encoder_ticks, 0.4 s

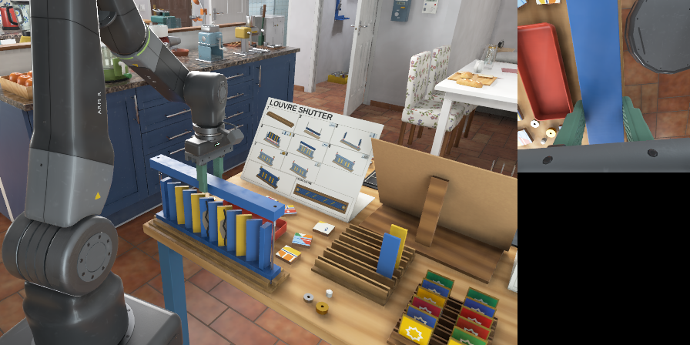R joints -5 23 104 0 53 -71, 443 -29 993, 0 0 -100, -97 23 0, 40. Torso joints 479. Base. Camera -245 -451 1429, 82 35 -45, 41 -91 3
1987,2310,3233,2049,2650,1239,40,479,0,0,2048

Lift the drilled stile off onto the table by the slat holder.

1986,2294,3223,2049,2677,1240,30,479,0,0,2048
